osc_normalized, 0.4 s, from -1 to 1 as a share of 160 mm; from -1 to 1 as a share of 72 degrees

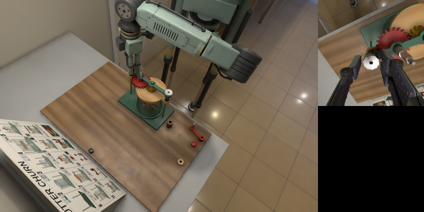R 515 -194 209, 0 0 -100, 65 76 0, 37. Base. Camera 1025 50 807, -54 -11 -84, -36 93 11

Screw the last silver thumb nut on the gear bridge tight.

[0.006, -0.004, -0.001, 0.000, -0.001, 0.693, 0.38, 0.000, 0.000, 0.000]
